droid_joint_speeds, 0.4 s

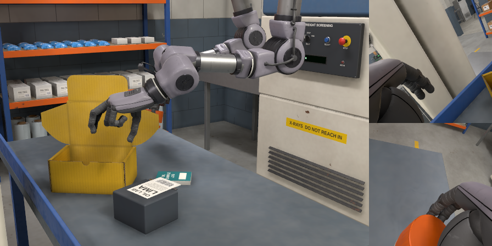R joints -23 -5 102 -30 -79 116, 266 -318 129, 24 18 -95, -30 -92 -25, 59, tips 14 11 124, 24 84 126, 5 85 125, -12 43 55, -28 40 51. L joints -3 -3 99 22 -42 -20, 514 190 211, 30 -21 -93, -92 17 -34, 77, tips 15 -2 125, 25 -94 125, 5 -94 125, -11 -40 66, -27 -38 59. Torso joints 704. Base. Camera 700 1215 505, -33 -91 -26, -94 34 -1

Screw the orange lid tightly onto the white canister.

[-0.33, 0.09, 0.53, 0.70, 0.88, -0.92, 0.54, 0.000, 0.000, 0.000, 0.000, 0.000, 0.000, 0.000, 0.000, 0.000, 0.000, 0.000, 0.000, 0.000, 0.000, 0.000, -0.49, 0.50, 0.35, 1.97, 0.43, -1.30, 0.17, 0.000, 0.000, 0.000, 0.000, 0.006, 0.003, 0.000, 0.005, 0.000, 0.000, 0.000, -0.003, 0.000, 0.000, 0.000, 0.000, 0.000, 0.000, 0.000]
